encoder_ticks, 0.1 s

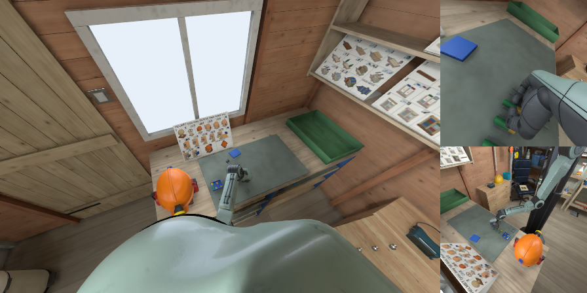R joints 50 10 74 -20 -66 61, 387 -431 15, 14 15 -98, -24 -96 -18, 1, tips 22 40 129, 25 68 131, 8 52 83, -13 49 74. Torso joints 787. Base. Head -36 52. Camera 91 -44 980, 50 -36 -78, -59 -81 0
2618,2166,2895,1816,1299,2746,1,22,40,129,25,68,131,8,52,83,-13,49,74,787,0,0,2048,1640,2636

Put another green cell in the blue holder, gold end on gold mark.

2618,2166,2894,1816,1299,2746,0,23,46,127,26,64,129,8,52,79,-13,50,71,787,0,0,2048,1642,2636
